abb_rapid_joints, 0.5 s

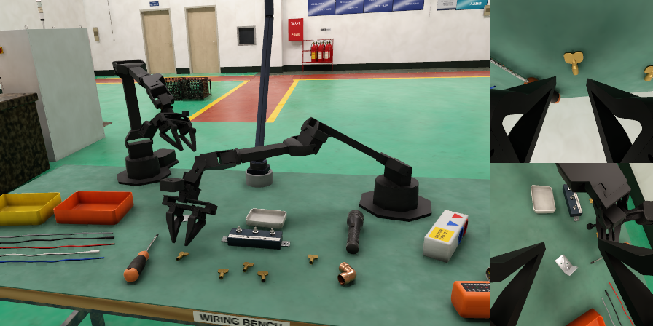R joints 53 -9 110 11 39 133, 306 -108 1069, 29 58 -76, 95 -5 32, 66. L joints 56 59 35 -31 65 56, 512 -24 896, 60 -4 -80, 12 99 4, 38. Camera 1225 464 1391, -87 -37 -33, -37 93 -5
T_ROB_R: MoveAbsJ [52.6,-8.7,110.1,11.1,39.2,133.4], vmax, fine, tool0;
T_ROB_R: g_MoveTo 66.0;
T_ROB_L: MoveAbsJ [55.8,59.2,34.9,-31.4,64.7,56.2], vmax, fine, tool0;
T_ROB_L: g_MoveTo 38.0;

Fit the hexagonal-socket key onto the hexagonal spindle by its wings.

T_ROB_L: MoveAbsJ [58.1,60.1,38.0,-41.8,64.1,72.1], vmax, fine, tool0;
